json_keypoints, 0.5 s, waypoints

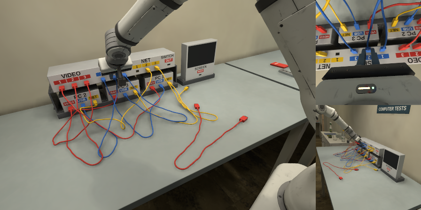R 763 80 150, 70 -20 -69, 28 96 0, 15. Camera 141 381 412, 65 -55 -53, -67 -74 -5
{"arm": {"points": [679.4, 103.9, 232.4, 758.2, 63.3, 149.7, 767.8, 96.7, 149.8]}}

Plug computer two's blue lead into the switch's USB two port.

{"arm": {"points": [687.3, 101.7, 230.9, 768.6, 68.6, 148.5, 774.0, 87.9, 148.5]}}
